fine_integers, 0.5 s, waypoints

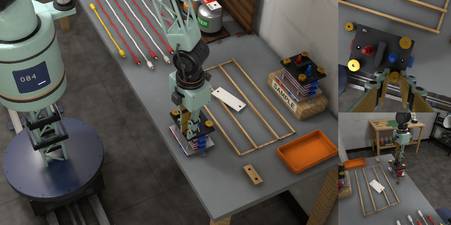R 618 406 128, 0 0 -100, 99 14 0, 24. Base. Camera 1538 -120 1428, -59 29 -75, 45 89 -1
61829,40571,12765,20555,23752,-49,2393,0,0,0

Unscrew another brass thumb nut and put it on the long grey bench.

61821,40575,12738,20335,23940,-40,3893,-3,1,-2
